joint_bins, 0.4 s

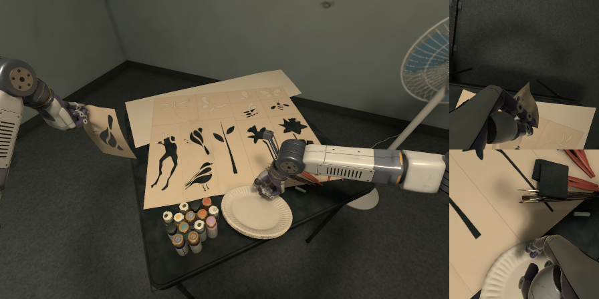R joints 67 49 -94 107 65 -61 134, 482 -135 56, -9 70 -71, 35 -65 -68, 43, tips 21 44 80, 18 104 124, 3 100 125, -10 40 66, -22 39 60. L joints 46 41 -15 95 44 -101 172, 656 373 298, 86 -24 -45, 37 -31 88, 0, tips 14 -42 126, 25 -49 125, 4 -51 121, -10 -40 65, -21 -39 58. Torso joints 664. Base. Head -5 48. Camera 129 -7 664, 67 -6 -74, -9 -100 0

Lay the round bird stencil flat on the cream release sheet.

135 129 126 130 133 127 128 89 128 128 128 132 121 130 129 125 128 128 128 128 128 128 128 128 128 128 128 128 128 128 0 128 128 128 128 128 128 128 128 128 128 128 128 128 128 128 128 128 128 128 128 128
